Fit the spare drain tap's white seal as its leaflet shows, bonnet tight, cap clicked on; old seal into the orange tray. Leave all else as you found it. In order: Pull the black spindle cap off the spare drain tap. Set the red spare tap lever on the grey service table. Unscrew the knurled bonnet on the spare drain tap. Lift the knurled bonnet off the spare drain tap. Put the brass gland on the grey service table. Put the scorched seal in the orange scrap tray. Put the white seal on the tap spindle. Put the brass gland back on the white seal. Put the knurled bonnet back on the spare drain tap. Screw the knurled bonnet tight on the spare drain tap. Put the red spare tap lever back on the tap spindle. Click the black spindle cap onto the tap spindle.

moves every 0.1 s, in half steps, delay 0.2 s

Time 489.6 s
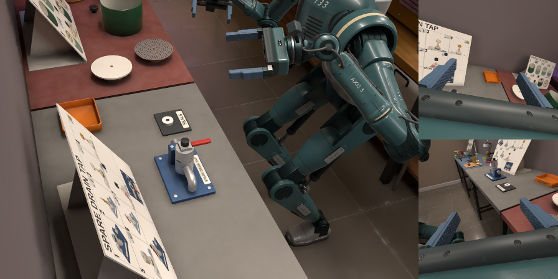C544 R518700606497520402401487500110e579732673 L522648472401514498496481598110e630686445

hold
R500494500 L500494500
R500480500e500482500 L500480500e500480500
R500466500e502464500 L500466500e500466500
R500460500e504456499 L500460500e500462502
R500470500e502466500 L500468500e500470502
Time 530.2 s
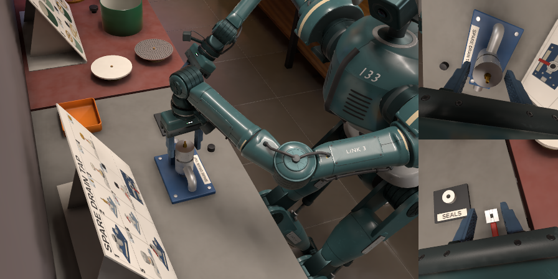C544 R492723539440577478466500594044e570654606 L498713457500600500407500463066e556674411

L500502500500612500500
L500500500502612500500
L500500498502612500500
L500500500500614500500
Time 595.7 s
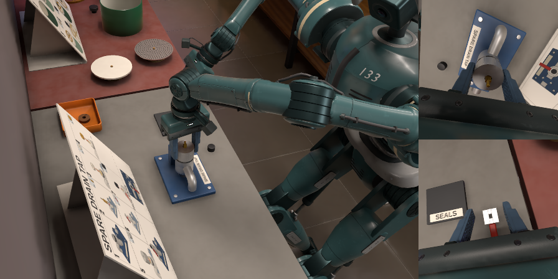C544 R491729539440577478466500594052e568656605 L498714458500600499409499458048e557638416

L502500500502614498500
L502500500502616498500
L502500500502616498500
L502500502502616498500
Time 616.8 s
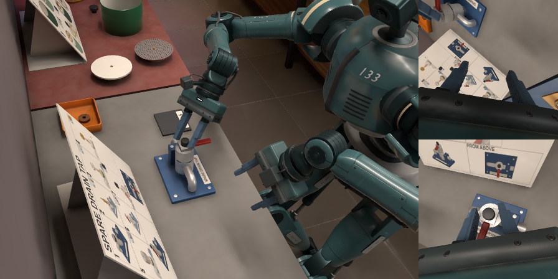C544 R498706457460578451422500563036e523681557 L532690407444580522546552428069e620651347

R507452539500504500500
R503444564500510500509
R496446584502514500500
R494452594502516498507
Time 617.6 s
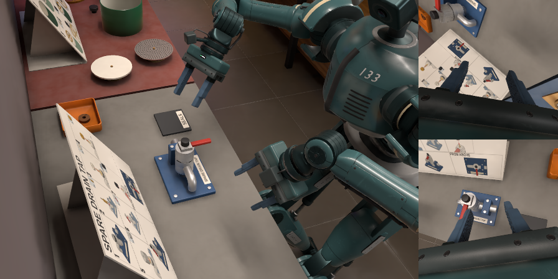C544 R498688482455578457431500572060e529671574 L532690407444580522546552428069e620651347

R498490523
R497496509
hold
hold
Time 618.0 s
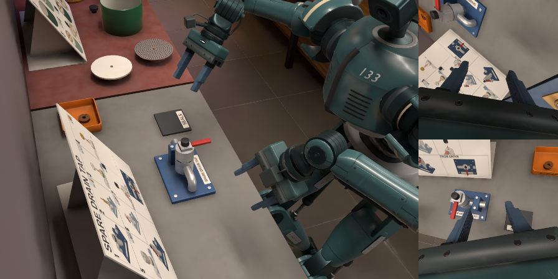C544 R498684490453579460434500576060e534668582 L532690407444580522546552428069e620651347

hold
hold
hold
hold
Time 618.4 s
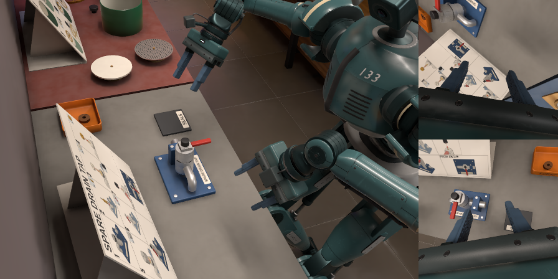C544 R498684490453579460434500576060e535668582 L532690407444580522546552428069e620651347

hold
hold
hold
hold
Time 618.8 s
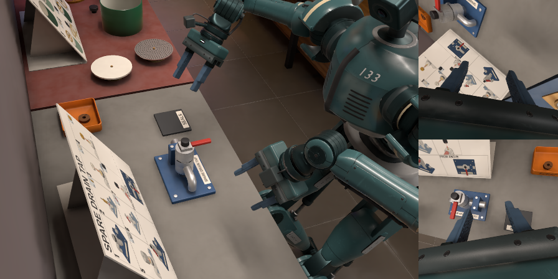C544 R497684490453579460434500576060e534668582 L532690407444580522546552428069e620651347

done
